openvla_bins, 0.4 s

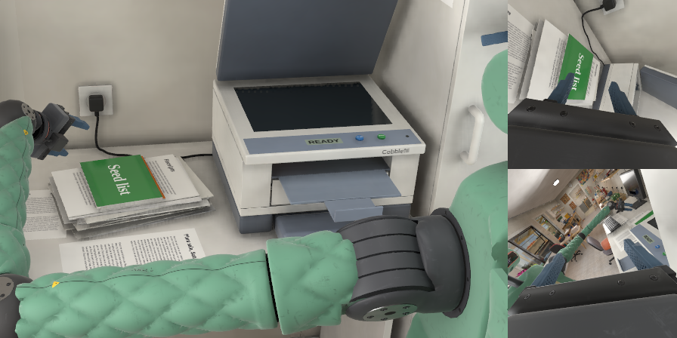R 470 -249 1597, -96 19 -19, -21 -7 98, 110. L -389 -66 1815, 35 11 93, 64 -75 -15, 65. Camera 1044, 4 -87 -49

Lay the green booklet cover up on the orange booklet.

127 128 129 128 128 128 255 127 127 125 128 128 128 150
